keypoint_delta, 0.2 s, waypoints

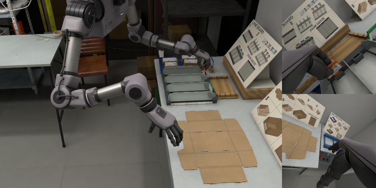R 73 746 756, 0 100 0, 93 0 -38, 96, tips 15 -12 123, 26 105 124, 5 106 125, -16 106 122, -40 102 103. L 391 935 1550, 11 99 1, -99 11 10, 2, tips 16 -38 124, 21 -56 126, 5 -53 126, -11 -51 122, -29 -50 109. Base. Camera 1016, -1 59 81, 100 2 0

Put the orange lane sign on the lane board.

R500500500 L499498499495501502510499503t500505500i500495500m500494500r499494500l499495500 B500500500
